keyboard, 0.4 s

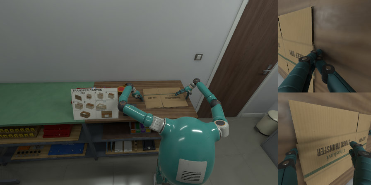R 514 1082 1194, -50 86 -6, -86 -50 -8, 126, tips 0 -79 144, 12 74 147, -12 74 147. L 60 1123 1160, 51 86 4, -86 51 -8, 0, tips 0 -25 141, 12 -15 154, -12 -20 157. Base. Camera 1135, 3 66 75, 100 -4 0

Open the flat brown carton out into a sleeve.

R> a14 r6 s1 x4 thumb 0 3 1 L> d6 f1 w1 l2 index 0 3 1
